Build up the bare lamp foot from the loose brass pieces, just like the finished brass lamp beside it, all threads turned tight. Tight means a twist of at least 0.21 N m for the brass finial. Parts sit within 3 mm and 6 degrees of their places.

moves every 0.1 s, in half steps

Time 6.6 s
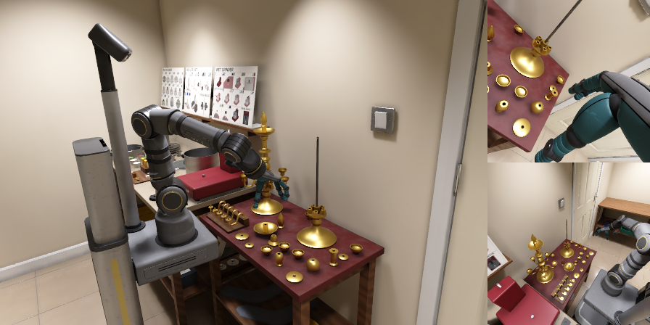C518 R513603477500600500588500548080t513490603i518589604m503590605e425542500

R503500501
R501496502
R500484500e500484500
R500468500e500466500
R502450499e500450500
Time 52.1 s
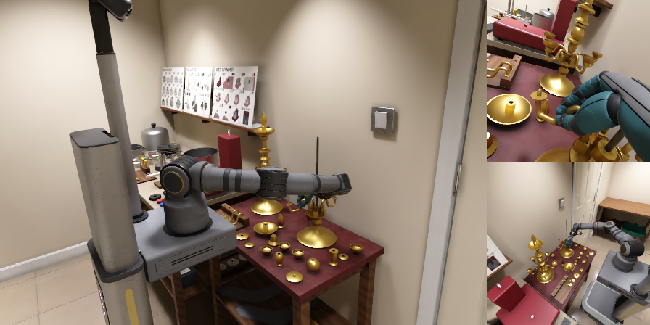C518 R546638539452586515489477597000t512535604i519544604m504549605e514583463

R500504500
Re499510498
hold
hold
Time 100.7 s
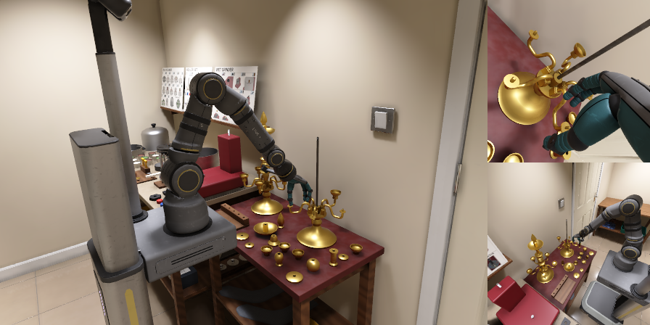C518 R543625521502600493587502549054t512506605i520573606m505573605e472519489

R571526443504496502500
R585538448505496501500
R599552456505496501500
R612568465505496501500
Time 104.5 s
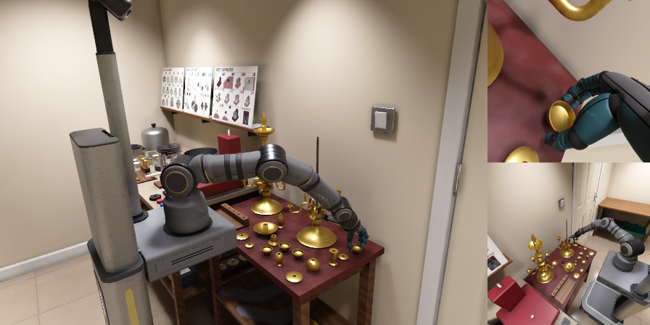C518 R592668511500600500583500555044t512511605i520569606m505566605e515571472

Rt500504500i500496500m500495500
Rt500504500i500495500m500495500
Rt500499500i500495500m501500500
Ri500494500
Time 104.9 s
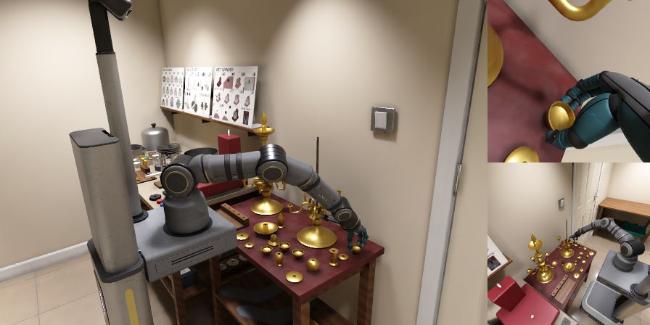C518 R592668511500600500583500555039t512512605i520564606m505564606e515571472

Ri500494500
Rt501505499i500498499m500497499
Rt501511499i500498499m499495499
Rt501513498i499497499m499494498
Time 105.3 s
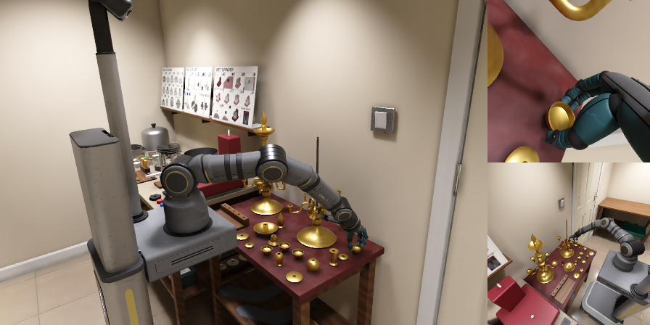C518 R592668511500600500583500555038t513512604i520562605m506563605e515571472

Ri499495500
R500490500i499494499m500494499
R500472500t500510499
R499444503
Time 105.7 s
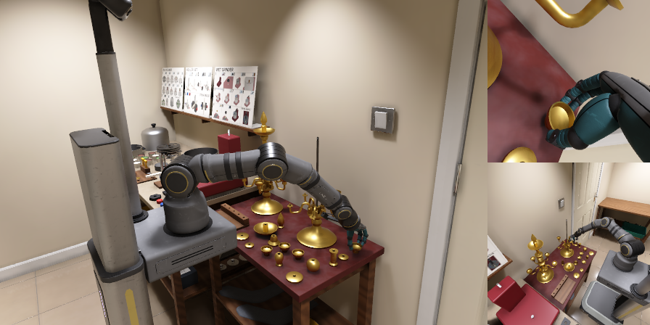C518 R592665511500600500583500555036t513513604i520562605m505563605e514570472

R496418505500502500500
R491394512501506502500
R483378522502514503500t501513498m500494498
R478368534502518503500t501515498i500494499m500493498
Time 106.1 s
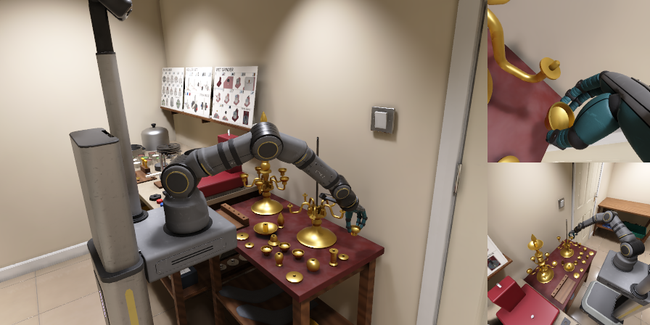C518 R590646513499600501586500551036t512513605i520562605m505562605e511556474

R472366539502522503500t501515497
R468376544502526503500
R465394548503528505500i499494499
R470436543503524505500
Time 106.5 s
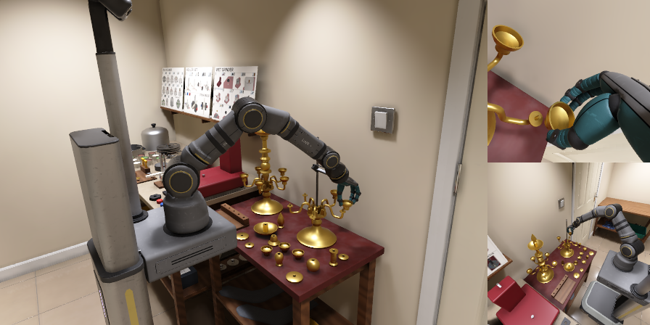C518 R584625521497600503593501537036t513513604i520562605m505562605e500538484

R483486526502516503500
R493520508
hold
R500508500
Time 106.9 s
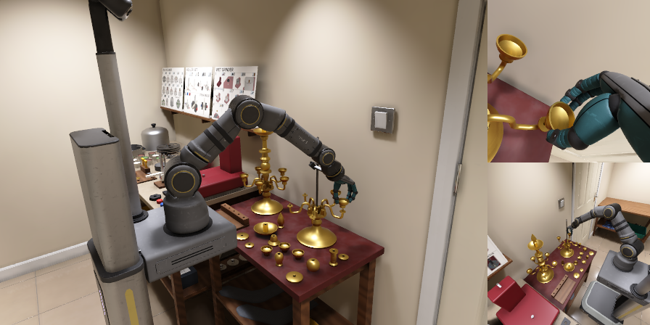C518 R583627523496600503595502532036t513513604i520562605m505562605e498537489

hold
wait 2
R503504501
R504508500
R504508500
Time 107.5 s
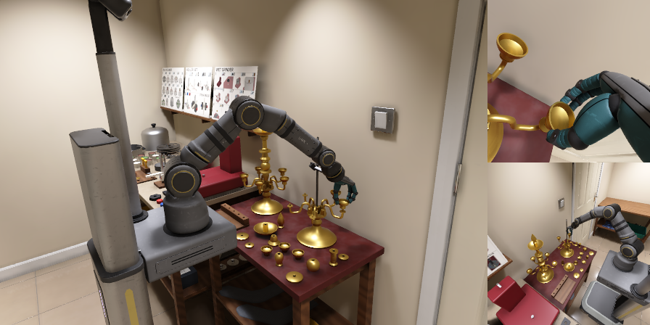C518 R583628524496600503595502532036t513513604i520562605m505562605e499537489

R503506501
R500508500
R500512500
hold
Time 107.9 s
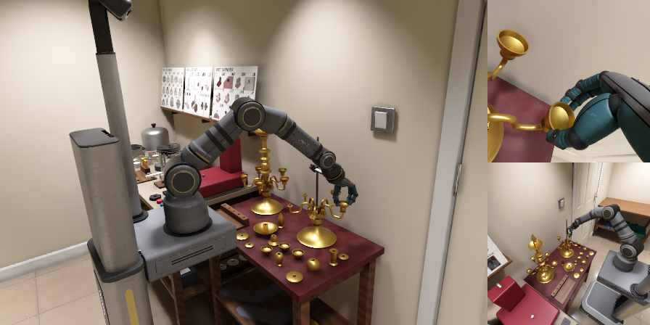C518 R583630524496600503595502532036t513513604i520562605m505562605e500538489

hold
hold
R499504498
R499508498
R499508498
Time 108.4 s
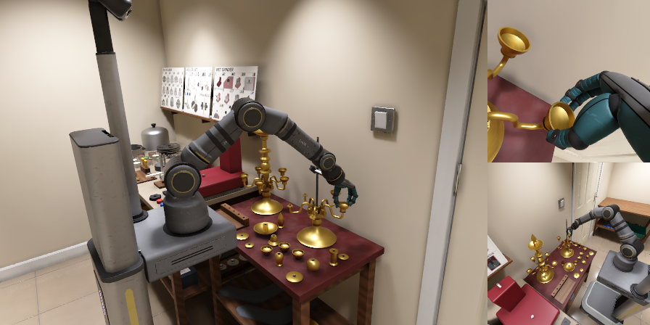C518 R583631523496600503595502532036t513513604i520562605m505562605e500539489

hold
hold
R500500500t500511498i499495499m500494498
Rt500504500i500498500m500498500
Rt500499500i500501500m500501500
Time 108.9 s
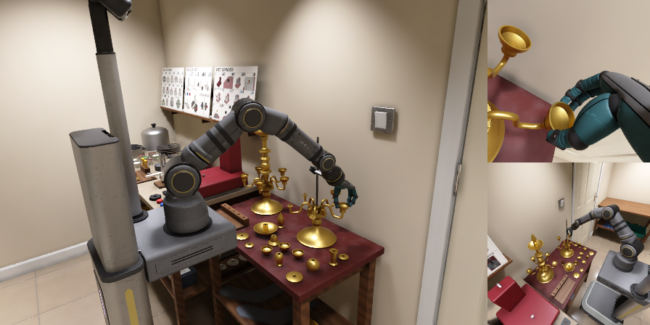C518 R583631524497600503595502532037t512513604i520562605m505563605e500539489

Rt500499500m500501500
Rt500499500i500502500m500502500
Rt500498500i500503500m500502500
Rt500495500i500507500m500506500
Rt500494500i500507500m500507500
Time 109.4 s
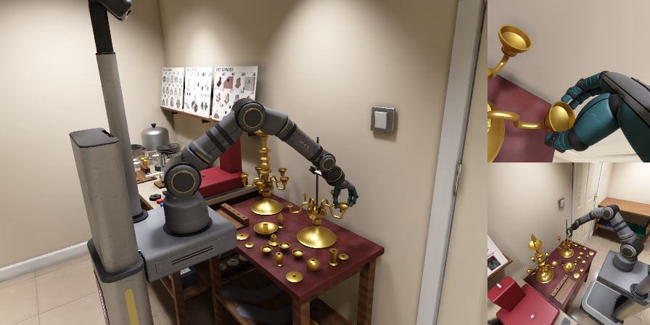C518 R583631524496600503595502532046t512509604i520568606m505568605e500539489

Rt500497500
hold
Ri500501500
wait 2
R497482499t500499500i500502500m500502500
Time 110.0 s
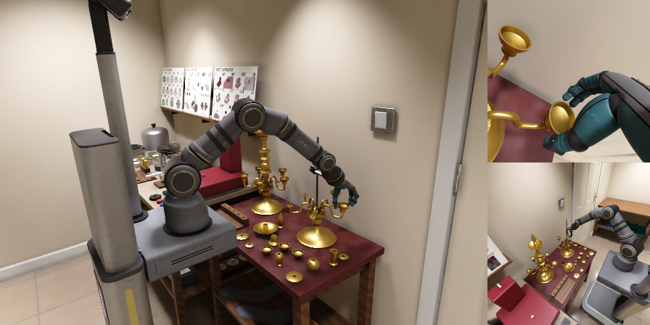C518 R583631524496600503595502532052t512507604i520571605m506572605e500539489

R488466495
R459458485500498500500m500501500
R426464472
R393478460500496500500
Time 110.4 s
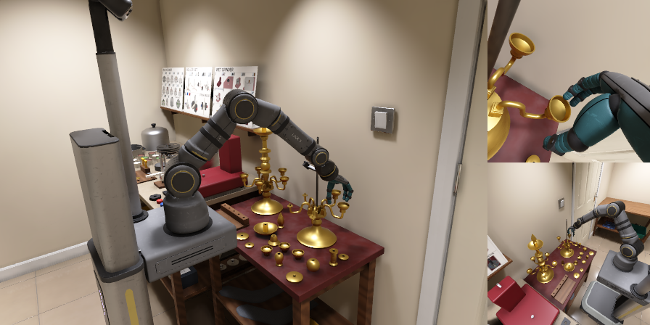C518 R574625520497600503594502533054t512506604i520573605m506573605e495532487

R373490453500496500500
R364506450498494501500
R364518450498492501500
R372544452497486499500
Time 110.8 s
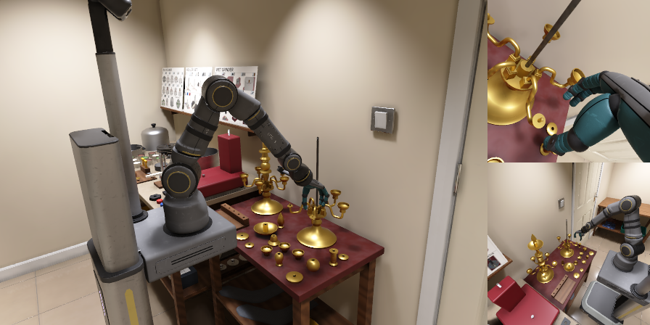C518 R551626512498600503593501537054t512506604i520573605m506573605e481521479

R389570456497482499500
R421602467497478499500
R454624481497476499500
R484632493497478499500
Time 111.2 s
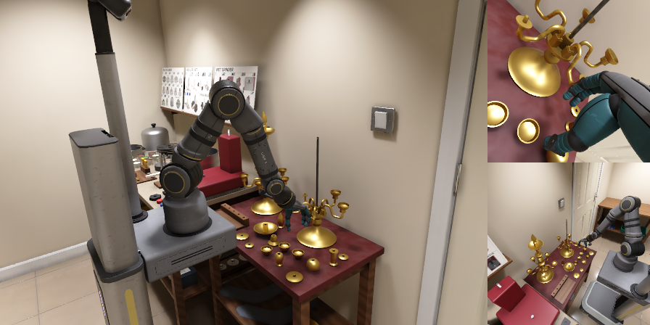C518 R537644507499600501587501549054t512506604i520573605m506573605e487525471

R504626500499480498500
R509602504499486498500e578586487
R507574500e552566490
R503538501e526536497
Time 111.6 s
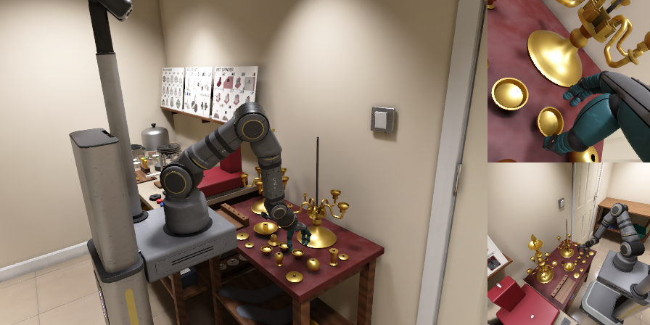C518 R538662507500600500583500556054t512506604i520573605m506573605e502540468

hold
R500502500
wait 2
R500510500
R502520499
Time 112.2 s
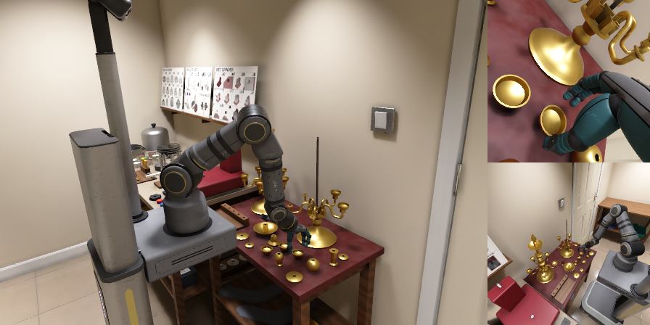C518 R538663507500600500583500556054t512506604i520573605m506573605e503542468

R502526499
R503524501
R498516501
hold
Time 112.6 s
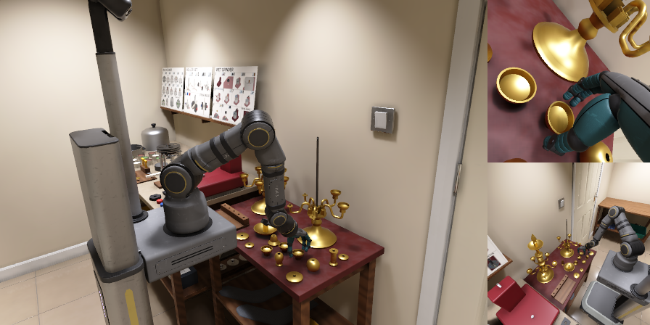C518 R538668507500600500583500556054t512506604i520573605m506573605e506546468

hold
hold
Rt500503500i500498500m500497500
Rt500505500i500495500m500495500
Rt500505500m500495500
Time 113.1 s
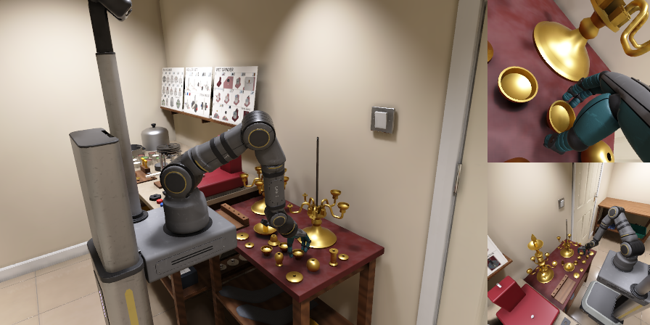C518 R538668507500600500583500556048t512509604i520570605m506570605e506546468

Rt500505500i500495500m500495500
Rt500504500i500495500m500495500
Rt500504500i500495500m500495500
Rt500504500i500495500m500495500
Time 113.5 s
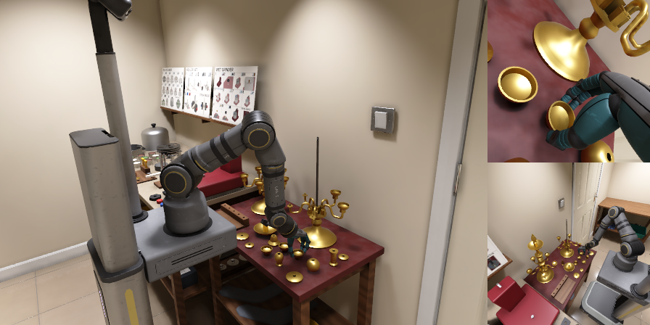C518 R538668507500600500583500556039t512513604i520564606m506565606e506546468

Rt500499500i500494500m500500499
Rt500502500i500499500m500498500
Rt501509499i499497499m500496499
Rt501512499i499497499m500495499
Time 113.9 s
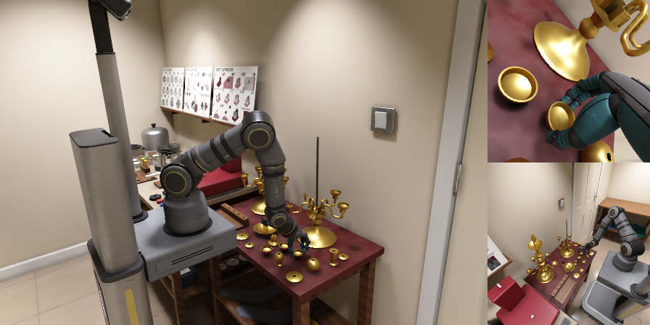C518 R538668507500600500583500556037t512513605i520563605m506563605e506546468

hold
R503498501i499495499m500494498
R503482501
R501462502
